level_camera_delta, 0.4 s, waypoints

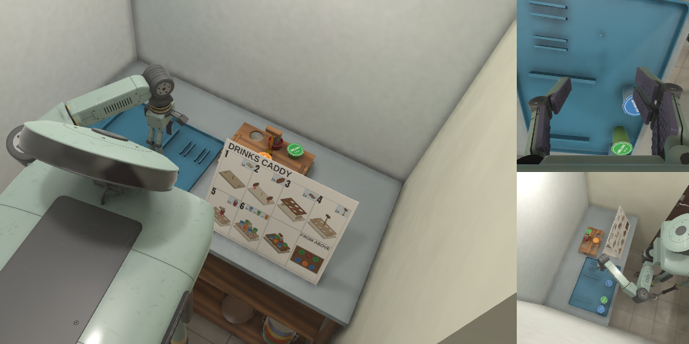R -169 1063 922, 0 100 0, -35 0 -94, 79. Base. Camera 1219, 10 79 61, 99 -13 0

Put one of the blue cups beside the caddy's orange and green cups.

R391544464500514500500 B500500500
